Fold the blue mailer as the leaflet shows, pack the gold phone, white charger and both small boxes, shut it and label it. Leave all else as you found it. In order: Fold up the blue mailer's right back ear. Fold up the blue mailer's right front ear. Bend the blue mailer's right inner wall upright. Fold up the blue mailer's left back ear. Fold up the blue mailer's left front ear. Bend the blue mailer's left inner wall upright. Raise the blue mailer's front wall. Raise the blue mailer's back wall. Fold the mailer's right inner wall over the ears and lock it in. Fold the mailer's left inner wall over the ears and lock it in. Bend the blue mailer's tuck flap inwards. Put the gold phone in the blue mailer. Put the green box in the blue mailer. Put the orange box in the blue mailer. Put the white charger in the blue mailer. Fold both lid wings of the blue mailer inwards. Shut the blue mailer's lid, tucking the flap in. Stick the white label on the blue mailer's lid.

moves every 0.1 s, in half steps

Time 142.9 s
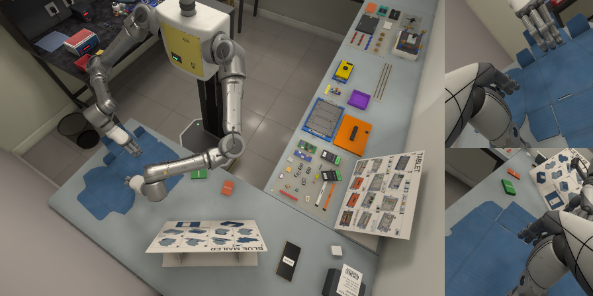C560 R379744387502600499581498441104t509490633i525611635m506613635r489613631e332700483 L405746334483598510588519457104t509510633i525388635m507387635r489387631e509691359

hold
L500498503
hold
L498500503
hold
L500498503
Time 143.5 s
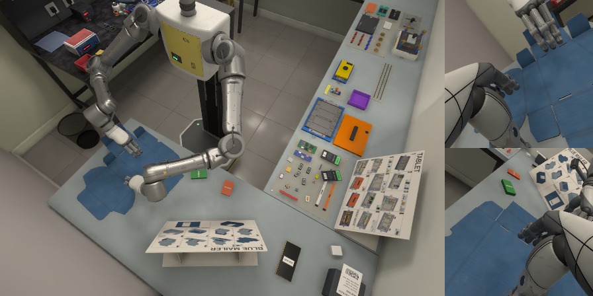C560 R379744387502600499581498441104t509490633i525611635m506613635r489613631e332700483 L404746334483598510588519457104t509510633i525388635m507387635r489387631e508691359

hold
Li499500500m500503500
Li497500500m499520497r499514501
Li494500500m498550481r499542493
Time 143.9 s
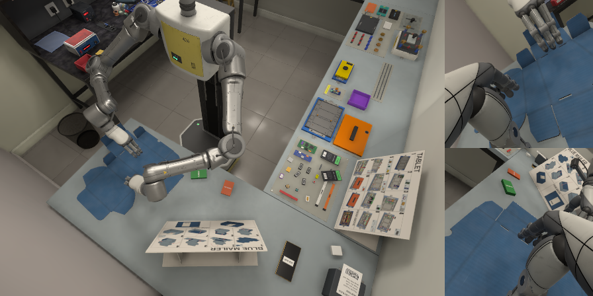C560 R379744387502600499581498441104t509490633i525611635m506613635r489613631e332700483 L404746334483598509588519457103t509510633i524387635m506394635r488390632e509691359

Li493500500m500558456r500564464
Lm501540452r501550446
Lm502515467r502524455
hold
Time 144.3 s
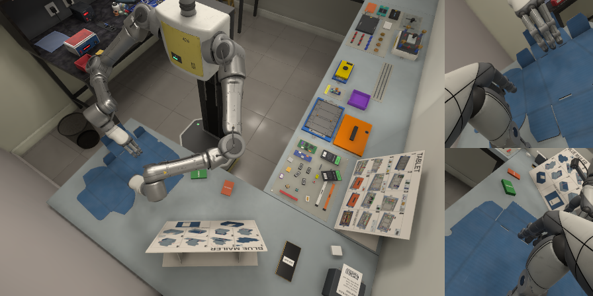C560 R379744387502600499581498441104t509490633i525611635m506613635r489613631e332700483 L404746334483598510588519457073t509510633i517389635m506453584r489456581e509691359

Lr501501493
Lt500497500i499501500m500500499r500500495
R500514503 L500506503t501494501i499504501r500499496
R500536503 L499516504t501492500i499507500
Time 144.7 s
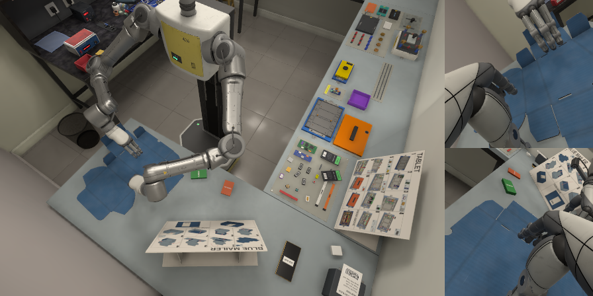C560 R379746387502600499581498441104t509490633i525611635m506613635r489613631e332700483 L404747334483598510588519457065t509505634i516394636m507453581r489457572e509691359

R500554503 L498524503499500502500t501491500i500507499
R502560501 L498526503t502490500i501507499
R502558504 L498526503500500503500t502490498i500507499
R502552504 L499524504t502489494i500509496
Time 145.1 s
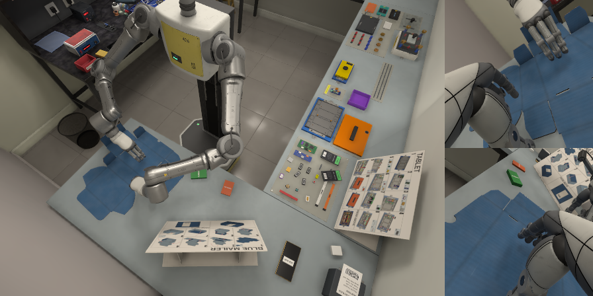C560 R379758387502600500581498441104t509490633i525611635m506613635r489613631e335705484 L403752334482598510588521457047t512492633i516404635m507453581r489456572e507694361

R500544503 L499516504499500502500t503490491i500510493
R502538501 Lt502490490i500510490
R502524501 L500500503t501496495i500509492
Lt501498498i500504496
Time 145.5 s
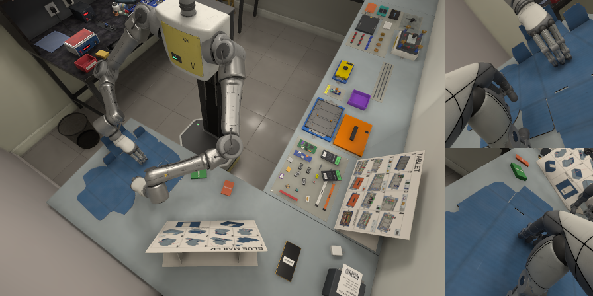C560 R379765387502600499581498441104t509490633i525611635m506613635r489613631e338708485 L403754334481598509588521457030t514482623i516418624m507453581r489456572e507695361

Li500503499
R500500503499500502500 Lt500498500
Lt500498500
Lt499500501i500502499
